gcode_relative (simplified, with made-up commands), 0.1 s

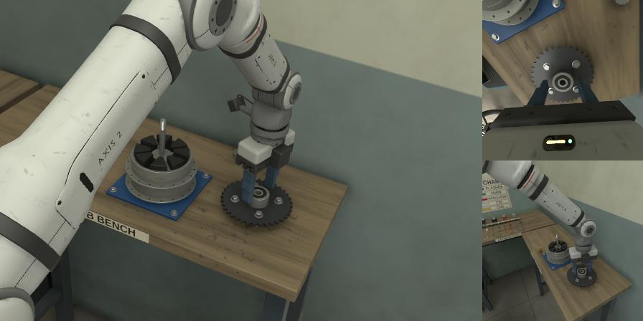R 692 73 880, -1 0 -100, 100 -8 -1, 57. Camera -81 -366 1581, 69 43 -59, 59 -80 11

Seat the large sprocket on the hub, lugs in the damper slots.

G91 G1 X0.2 Y0.1 Z-4.1
